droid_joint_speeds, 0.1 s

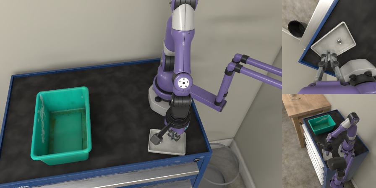R joints -36 1 145 0 37 42, 146 107 38, -4 -2 -100, -9 -100 3, 5. Camera 569 278 801, -52 -37 -77, -58 81 0

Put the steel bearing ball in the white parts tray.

[0.00, 0.23, 0.02, 0.00, -0.26, 0.00, 1.00]
